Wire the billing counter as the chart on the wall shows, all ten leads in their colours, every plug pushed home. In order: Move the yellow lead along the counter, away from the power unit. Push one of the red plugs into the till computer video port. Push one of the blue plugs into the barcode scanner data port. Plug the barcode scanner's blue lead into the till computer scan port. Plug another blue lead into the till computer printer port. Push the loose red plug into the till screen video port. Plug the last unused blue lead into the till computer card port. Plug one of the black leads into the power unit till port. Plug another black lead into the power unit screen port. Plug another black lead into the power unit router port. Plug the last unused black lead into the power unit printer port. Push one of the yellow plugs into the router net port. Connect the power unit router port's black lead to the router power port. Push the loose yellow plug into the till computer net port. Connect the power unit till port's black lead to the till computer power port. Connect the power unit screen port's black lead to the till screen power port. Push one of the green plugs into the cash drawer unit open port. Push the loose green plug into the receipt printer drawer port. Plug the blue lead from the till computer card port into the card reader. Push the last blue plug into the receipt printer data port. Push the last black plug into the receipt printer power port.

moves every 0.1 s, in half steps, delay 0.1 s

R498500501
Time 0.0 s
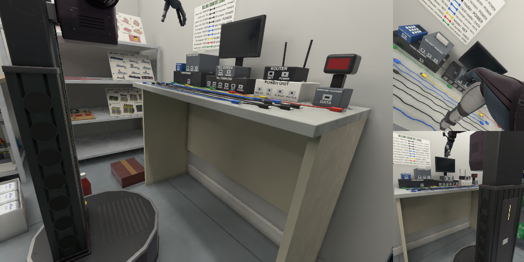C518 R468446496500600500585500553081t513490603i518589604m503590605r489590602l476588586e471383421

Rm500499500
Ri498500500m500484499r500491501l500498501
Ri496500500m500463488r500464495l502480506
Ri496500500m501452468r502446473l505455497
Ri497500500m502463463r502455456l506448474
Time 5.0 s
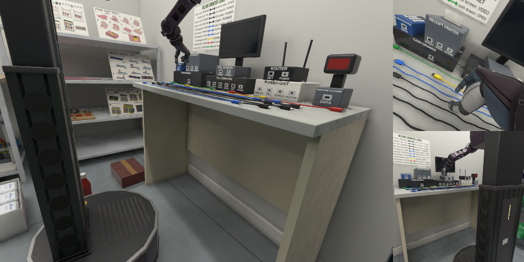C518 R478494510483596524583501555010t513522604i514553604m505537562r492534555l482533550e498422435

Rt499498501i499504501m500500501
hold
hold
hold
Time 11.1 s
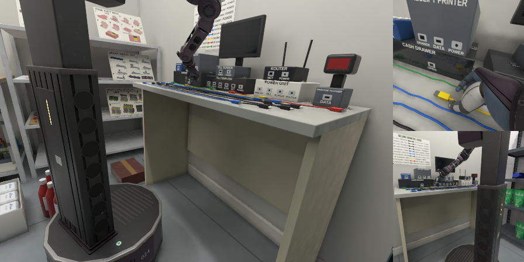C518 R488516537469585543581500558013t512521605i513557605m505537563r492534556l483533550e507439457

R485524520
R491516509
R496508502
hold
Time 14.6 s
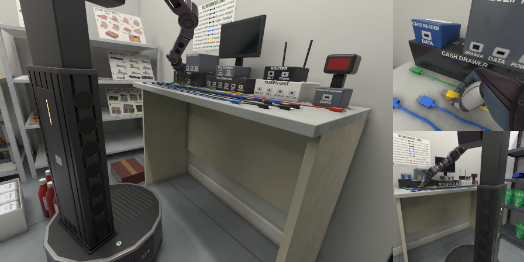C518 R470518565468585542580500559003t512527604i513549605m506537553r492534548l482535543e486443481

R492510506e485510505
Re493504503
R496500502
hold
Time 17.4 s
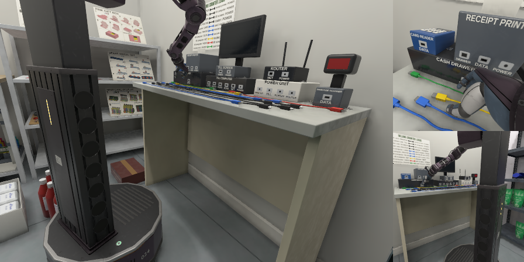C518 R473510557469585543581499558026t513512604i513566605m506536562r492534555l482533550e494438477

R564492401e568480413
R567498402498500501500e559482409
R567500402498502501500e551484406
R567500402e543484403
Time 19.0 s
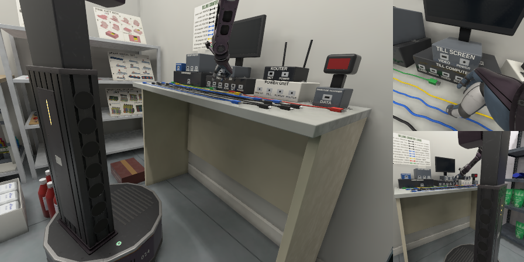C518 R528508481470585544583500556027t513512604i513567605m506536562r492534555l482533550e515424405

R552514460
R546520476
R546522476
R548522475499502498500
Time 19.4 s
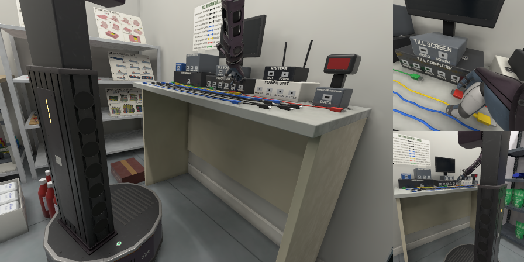C518 R540512473470585544582500557027t513512604i513567605m506536562r492534555l482533550e509431397

R545520479e478550499
R529512491e490530507
R511506499502502499500e498512505
R502500504
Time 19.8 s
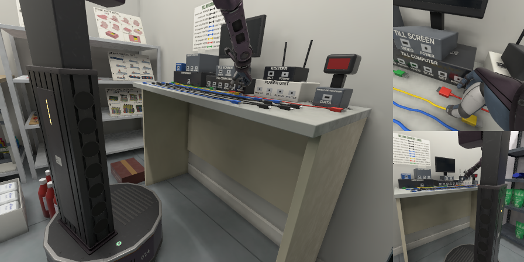C518 R546515469470585544583500556027t513512604i513567605m506536562r492534555l482533550e507438396

hold
hold
hold
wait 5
R493504512t500496500i500504500
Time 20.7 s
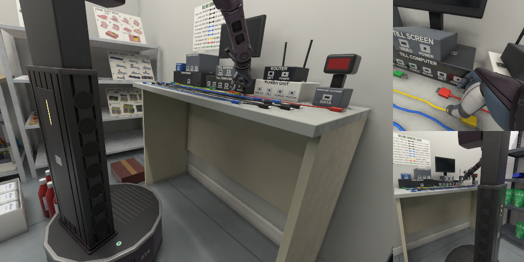C518 R546515470471585544583500555027t513512604i513567605m506536562r492534555l482533550e507438397

R487508519500498500500
R482516528
R480524529
R486524522
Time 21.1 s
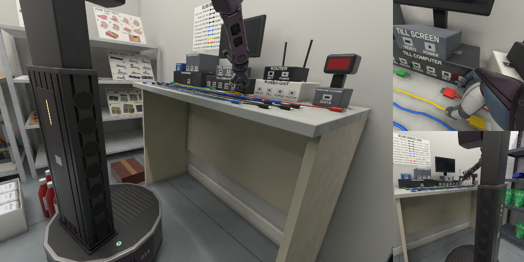C518 R544518474470585544583500556032t513508604i513570605m506536562r492534555l482533550e507440400

R493518512497500499500i500501500e500508515
Re502502508
Ri500502500
hold
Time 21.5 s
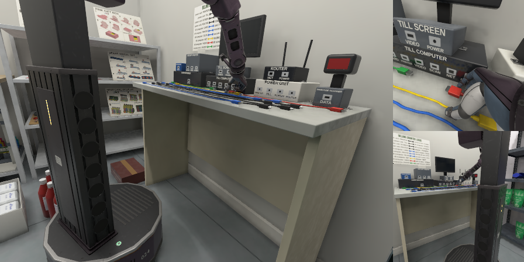C518 R543521475471585544583500556033t513508604i513570606m506536562r492534555l482533550e507441401

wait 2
Rt500506501i500496500
Re502500504
Rt500505500i500496500
Ri500495500
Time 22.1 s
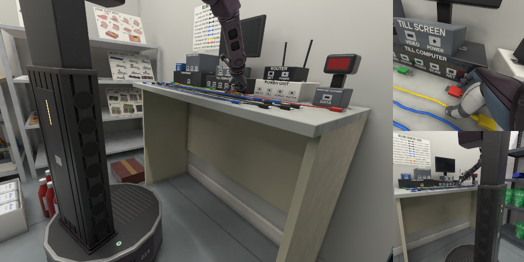C518 R543521475471585543583500556029t513510605i513568606m506536562r492534555l482533550e507441401

Rt499504500i500495500
Rt499504500i500495500
Rt499504500i500494500
Rt499505500i500494500
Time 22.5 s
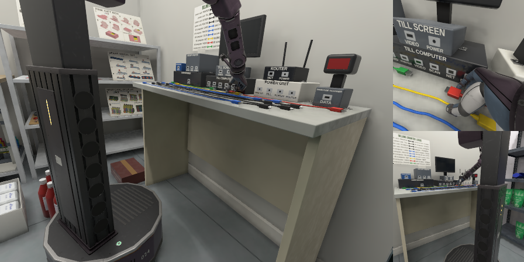C518 R543521475470585543583500556023t514514605i513562606m506536562r492534555l482533550e507441402

Rt499505500i500494500
Rt499505500i500493500
Rt499506500i500493500
Rt499506499i500493499
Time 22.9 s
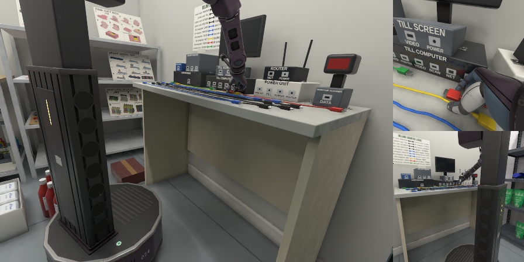C518 R543520475470585543583500556015t513519605i513556606m506536562r492534555l482533550e507441402

Rt499506499i500492499
Rt499506499i500497499
hold
Rt499507499
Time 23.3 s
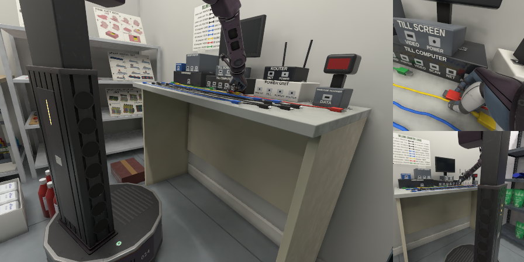C518 R543520475471585543583500556012t513521605i513553606m506536562r492534555l482533550e507441402

hold
Rt499507500
hold
Rt499508499i500498499
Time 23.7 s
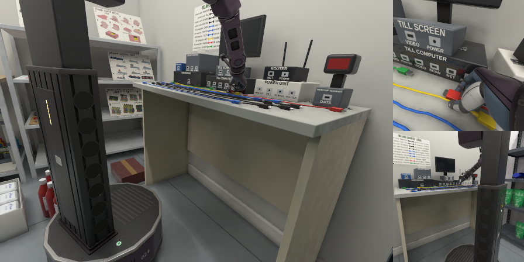C518 R543520475470585543583500556011t513522605i513555606m506536562r492534555l482533550e507441402

Rt499510499
Rt499511499
Ri500499500
Rt499511498
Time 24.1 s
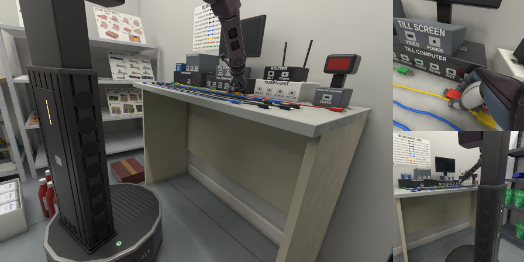C518 R543520475470585543583500556010t513523606i512556606m506536562r492534555l482533550e508441402

Rt499514496i501491498l501500499
Rt501521493i503483495m500500498r500500498l501500498
Rt501525490i504478492m500500497
Rr500500497l501500498
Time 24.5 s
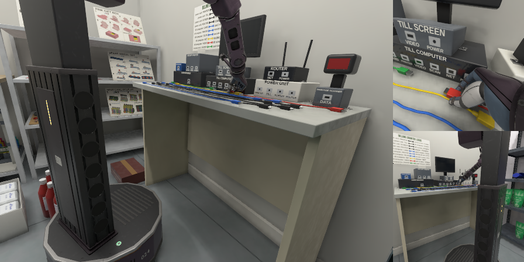C518 R543520475470585543583500556006t514527606i512556606m506536562r492534555l482533550e507441402

R498496501m500500497l501500498
R496488502m500500497r500500498
R496480500t501521492i502481494r500500498l500500498
R494476501t500515495i501487496m500500497r500500498l500500498
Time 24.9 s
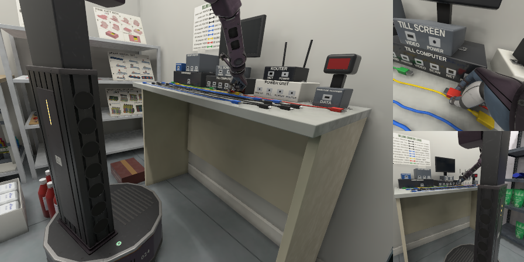C518 R543520475470585543583500556005t513528606i513556606m506536558r492534552l483533547e508440401

R495480498t500513496i501488497r500500498
R496488500m500500498r500500498l500500498
Rm500501498r500501498
Rl500501499
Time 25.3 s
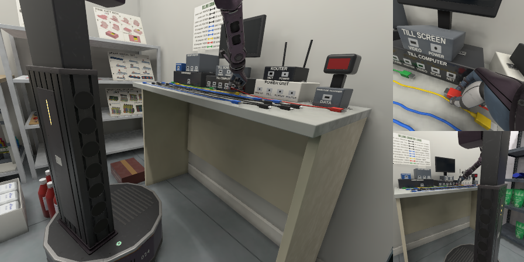C518 R542516475471585543583500556006t513528605i512557606m506536555r492533550l482533545e509436400

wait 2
R500498500 B500500501
R502498495t501513496r500501499l500501499 B499501503
R507498490500502500500 B498501506
R508498485500504500500 B497501509
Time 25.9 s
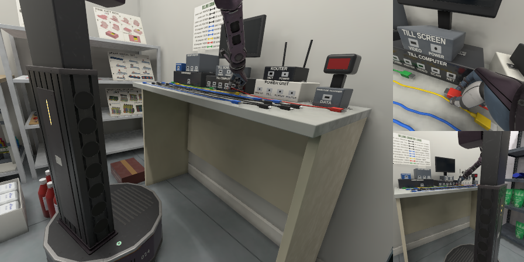C518 R542516475470585543582500557006t513528605i512557606m506537553r492535548l482534544e509436400

R511498482500506500500 B496502511
R514498478500506500500 B496503513
R517498474502506499500 B495503515
R520500471500506500500 B495503516
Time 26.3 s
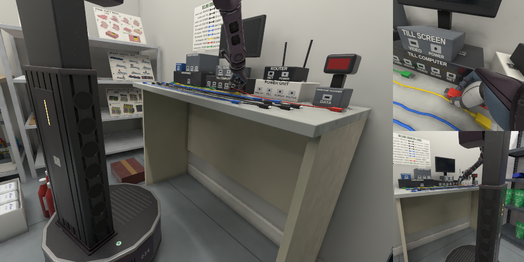C518 R542516475470585543583500556006t513528605i512557606m506537553r492535548l482535543e507437401

R521500466500508500500 B494503518
R522498463499510498500 B494504520
R526500461499510498500 B493504521
R528498460500510500500 B493504522
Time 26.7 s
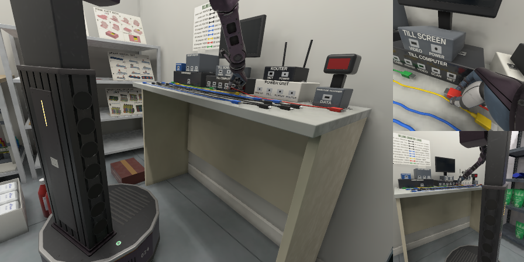C518 R542516475470585544583500556006t513528605i512557606m506537553r492535548l482535543e504437402

R527498459500510500500 B492504523
R528500456500510500500 B492504523
R528500456500512500500 B492504523
R528500456500512500500 B492505524
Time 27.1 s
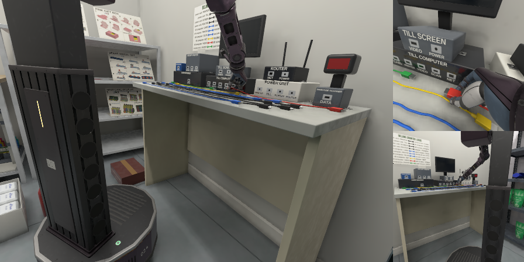C518 R542516475470585543582500557006t513528605i512557606m506537553r492535548l482535543e502438404

R528498456499510498500 B492505524
R526498457500510500500 B493504523
R526500457500510500500 B493504522
R526502461500510500500 B493504522
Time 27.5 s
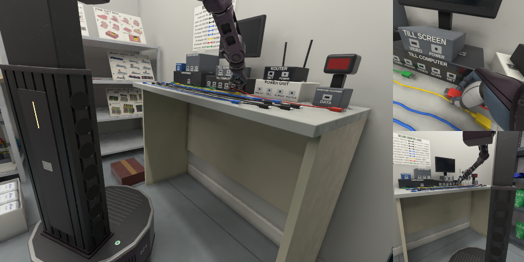C518 R542516475470585544583500556006t513528605i512557606m506537553r492535548l482535543e499438406

R525500464499510498500 B494504520
R521498466500508500500 B494503518
R519498469500508500500 B494503517
R518498472500508500500 B495503516
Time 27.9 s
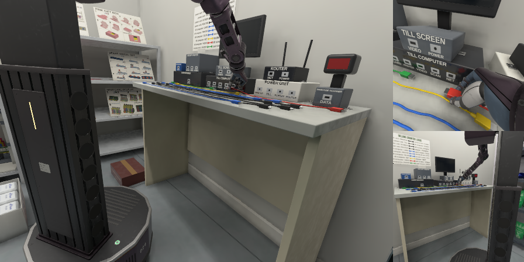C518 R542516475470585544583500556006t513528605i512557606m506537553r492535548l482535543e497439408

R515498475 B496503513
R511500482500504500500 B496502511
R510500484499504498500 B497501509
R506500489 B498501506
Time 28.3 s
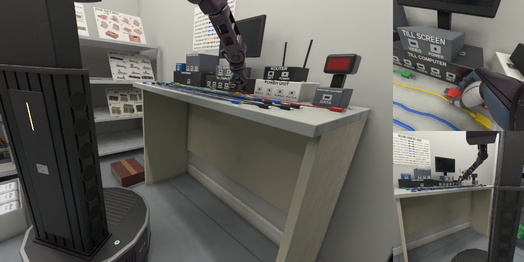C518 R542516475470585544583500556006t513528605i512557606m506537553r492535548l482535543e495439409

R504498494500502500500 B499501504
R501498497
hold
hold
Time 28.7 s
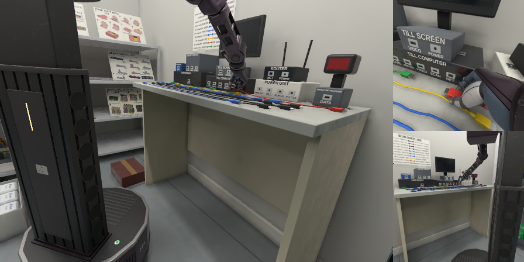C518 R543516474470585544583500556006t513528605i512557606m506537553r492535548l482535543e495439410

hold
hold
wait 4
R490492507500508500500
R481486516502516499500
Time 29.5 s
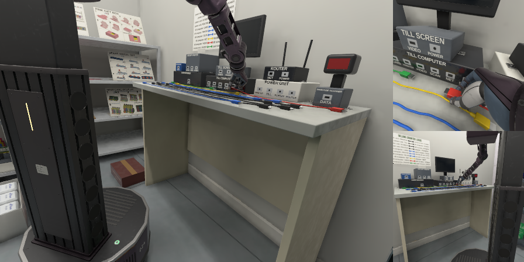C518 R543516474471585544583500556006t513528605i512557606m506537553r492535548l482535543e495439410

R472476526502526499500
R464470532504536498500
R462466537504540498500t502514496r499501500
R460468537504542498500t502516495i502485496r499501499
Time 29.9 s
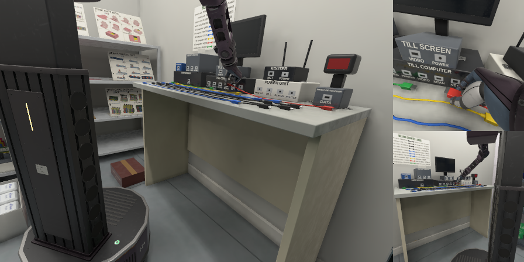C518 R538512480481584550592498539006t513528605i512557606m506537553r492535548l482535543e497433407

R462468537504542498500t502517494i502483495e507486506
R462468537504542498500t502519493i503481494e502504508
R462468537504542498500t502521492i503479493
R462468537502542499500t502522491i504478492
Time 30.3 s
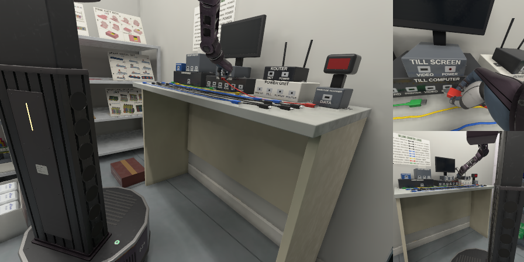C518 R531505487497583556599497511006t513529605i512557606m506537553r491536547l482535543e498429408

R462468537502542499500
R463468539504542498500
R462470537504542498500i503478493
R464470537504540498500
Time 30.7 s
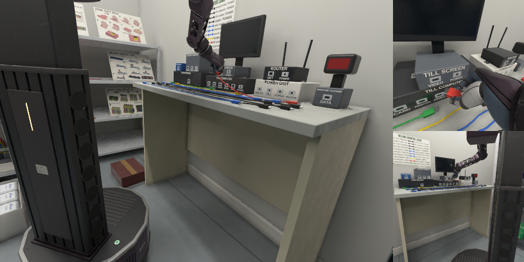C518 R524499494513582556598496482005t513529605i513557606m506537553r491536547l482535543e496437411

R473478528502528499500
R482488517500516500500
R486488522504508498500t502516495i503483495m500501499e477538517
R481480540508502498500t501512497i502487497e422600521
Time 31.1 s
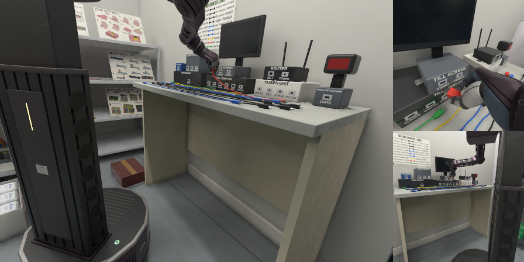C518 R520495499523581554594496466005t513529605i512557606m506537553r491536547l482535543e492448417

R489482527505506497500e353654531
R498500490497516499500t501513496e324650540
R500508476493518499500t501516495i502485496e358598546
R494504487497514499500t502518494i503483495e407552546
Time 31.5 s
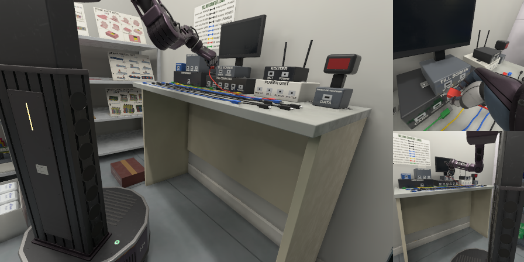C518 R518493502526580554592497460007t513528606i512557606m506538552r491536547l482535543e469471423

R496508500499518498500t502519493i503481494e426534554
R496524500498530501500t502517494i503483495e425530570
R496538497495538504500t501515495i502485496e429522580
R499548494496542506500t502517494i503483495e439512577
